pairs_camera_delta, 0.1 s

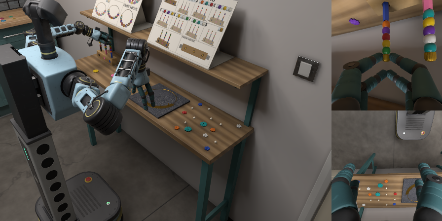R -107 -49 1156, -1 81 58, -66 -44 60, 112, tips 19 -66 131, 19 66 131, -19 66 131, -19 -66 131. L -377 -476 1918, 82 24 52, -32 -55 77, 8, tips 19 11 130, 19 -14 130, -19 -6 128, -19 6 129. Base. Camera 1706, 1 -81 -58

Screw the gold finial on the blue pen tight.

R: position x=+0 y=-1 z=+1 rotation rx=-0.1 ry=+0.0 rz=+0.0 middle middle_x=+0 middle_y=+0 middle_z=+0 ring ring_x=+0 ring_y=+0 ring_z=+0 | L: position x=+3 y=-1 z=-3 rotation rx=+0.0 ry=+11.0 rz=+6.1 grip=-8 thumb thumb_x=+0 thumb_y=-7 thumb_z=-3 index index_x=+0 index_y=+12 index_z=-5 middle middle_x=+0 middle_y=+6 middle_z=-3 ring ring_x=+0 ring_y=-6 ring_z=-3 | base forward=+0 left=+0 turn_left=+0.0
